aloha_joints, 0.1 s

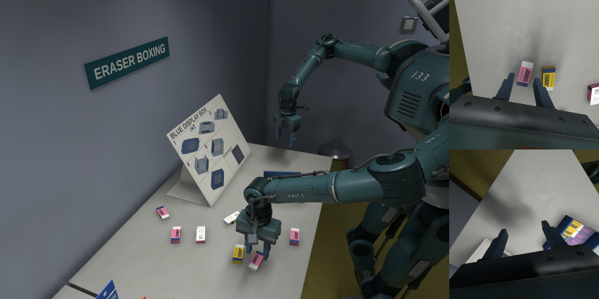R joints 98 46 -120 105 90 -66 18, 440 -217 111, 0 0 -100, -64 77 0, 71. L joints 82 43 -109 69 93 -65 -85, 539 325 46, 0 0 -100, 93 -36 0, 40. Torso joints 484. Base. Camera 539 937 728, 12 -86 -50, -99 -12 -3
[1.429, 0.749, -1.901, 1.199, 1.630, -1.139, -1.488, 0.36, 1.713, 0.796, -2.086, 1.833, 1.563, -1.144, 0.319, 0.64, 0.484, 0.000, 0.000, 0.000]

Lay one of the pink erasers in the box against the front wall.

[1.384, 0.724, -1.895, 1.150, 1.626, -1.108, -1.508, 0.36, 1.714, 0.797, -2.086, 1.834, 1.563, -1.144, 0.319, 0.64, 0.484, 0.000, 0.000, 0.000]
